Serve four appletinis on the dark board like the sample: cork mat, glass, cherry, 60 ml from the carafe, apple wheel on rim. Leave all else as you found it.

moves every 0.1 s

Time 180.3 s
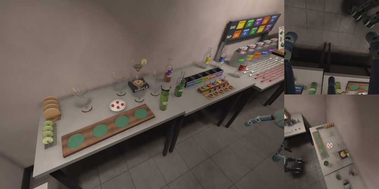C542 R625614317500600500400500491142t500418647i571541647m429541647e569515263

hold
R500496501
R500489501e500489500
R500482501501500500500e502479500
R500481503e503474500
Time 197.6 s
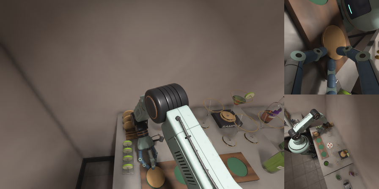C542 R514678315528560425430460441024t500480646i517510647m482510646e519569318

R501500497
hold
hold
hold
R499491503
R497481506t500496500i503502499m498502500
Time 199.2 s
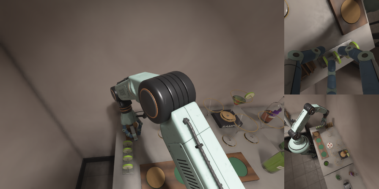C542 R491654345527590466428495431030t500477646i520512647m481511646e515551306

R473492542520501500500
R476497542519501500500
R480503540518500500500
R484508537517500501500
R489510528513500501500
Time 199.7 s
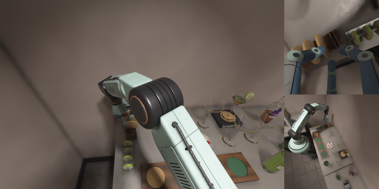C542 R479653367526597497427518434030t500477646i520512647m480511646e509557306

R494509519509500500500
R498506509
hold
R500501500
hold
R500501500
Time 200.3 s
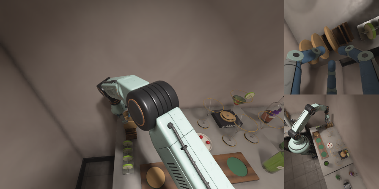C542 R477655373526596505427523435030t500477646i520512647m480511646e508559307

R502507501
R505514501500501500500
R506518501
R505519502
R504517501
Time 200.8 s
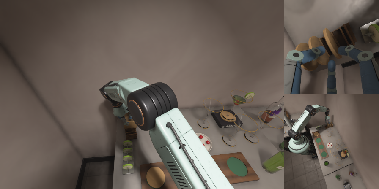C542 R479662374526596504427523436030t500477646i520512647m480511646e508562309

R504513500
R502507500
hold
hold
Rt500504500i496497500m504498500
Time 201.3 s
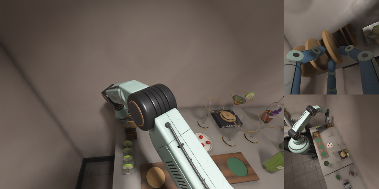C542 R480666374526596505427523436030t500477646i520512647m481511646e508564310

hold
Rt500504500i496497500m504497500
Rt500504500i496497500m504497500
Rt500504500i496497500m504497500
Rt500504500i495498500m504498500
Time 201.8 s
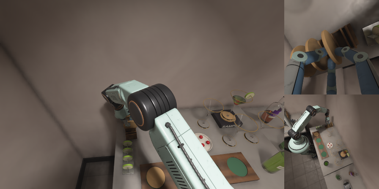C542 R480666374526596505427523436015t500484646i513507647m487507647e508564310

Rt500504501i495498500m505498500
Rt500504501i499500500m505498500
Rt500505500i500500499m500500499
Rt500506499m499501499
Rt500502499i497498499m502499499
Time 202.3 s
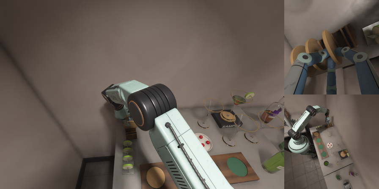C542 R480666374526596505427523436011t500489647i514508647m488507646e508564310

Rt500504498i491494496m508496497
Rt500507496i486491493m513493494
Rt500511494i483490490m514493492
Rm511496494
Rt500509495i485490491m510498495
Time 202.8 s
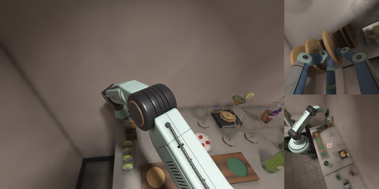C542 R480666374526596504427523436004t500491646i512508647m493502645e508564310

Rm510499495
hold
Ri486489491
R500498501
R500491501
R501482500500500501500m510500496
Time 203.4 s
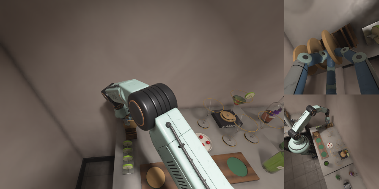C542 R480663374526597504427523436004t500491646i512507647m493502645e508563309

R501473500
R502468498i485491491m511495493
R505472490496498499500
R511478481491496497500
R518482471487494496500
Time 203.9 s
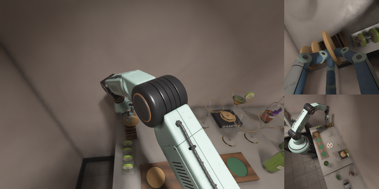C542 R484649368528596498430518431004t500491646i512508647m494501644e511554306

R523483463485493495500m511497494
R527487460484492495500
R529491459484492495500
R531496460483493495500
R533499460483493494500
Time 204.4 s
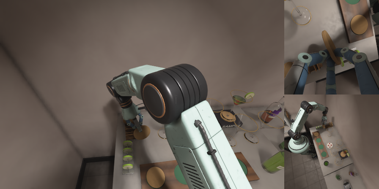C542 R499644346538589475442502419004t500491646i512508647m494501644e517544301

R534504461483492494500
R536508462483492495500
R537513465483493495500
R538516468484493494500
R538520471484492495500
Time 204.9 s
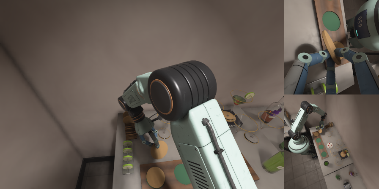C542 R520650326551574457453482413004t500491646i512508647m494501644e520542301

R539522473484492495500
R540525477484492495500
R539527480485493495500i486489491m511498494
R537527484486493495500
R532524488489494496500
